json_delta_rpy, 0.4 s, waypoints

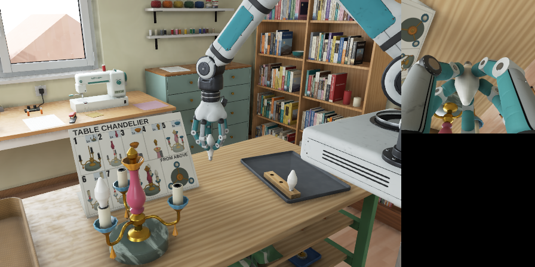R 530 234 227, 0 -1 -100, -93 38 0, 27, tips 0 -23 146, 20 -7 145, 12 16 146, -13 17 146, -22 -7 145. Base. Camera -332 748 628, 82 -46 -34, -49 -87 -1

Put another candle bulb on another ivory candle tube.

{"arm": {"position": {"x": 15.9, "y": 143.6, "z": 32.2}, "rotation": {"roll": 0.5, "pitch": -0.2, "yaw": 25.5}, "grip": 0.08, "thumb": {"thumb_x": 0.0, "thumb_y": 13.8, "thumb_z": -7.4}, "index": {"index_x": -18.1, "index_y": 5.7, "index_z": -10.6}, "middle": {"middle_x": -12.6, "middle_y": -17.1, "middle_z": -11.7}, "ring": {"ring_x": 13.1, "ring_y": -16.3, "ring_z": -11.5}, "little": {"little_x": 18.7, "little_y": 5.5, "little_z": -9.7}}, "base": {"forward": 0.0, "left": 0.1, "turn_left": 0.0}}
